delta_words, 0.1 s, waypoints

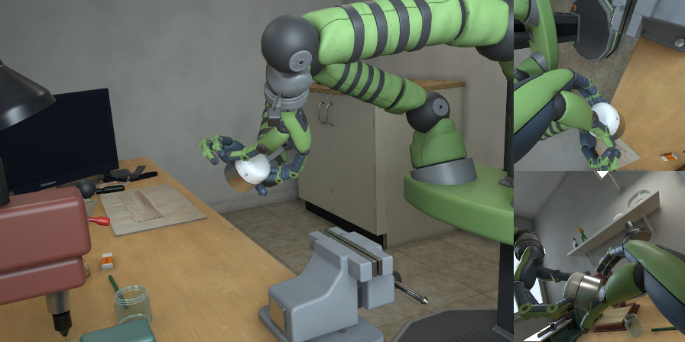R -45 217 882, 7 13 -99, -71 -70 -14, 88, tips 15 -11 143, 23 92 144, 6 92 144. L -22 193 850, -65 55 53, -75 -57 -33, 62, tips 15 -4 146, 23 -80 144, 5 -80 145. Camera 413, -2 24 97, 100 7 0

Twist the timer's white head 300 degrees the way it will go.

R down 1 near 8 tipaway 0 close 1t500500500i500500500m500500500 L right 0 tipaway 0 close 14t501476502i498521495m501511497
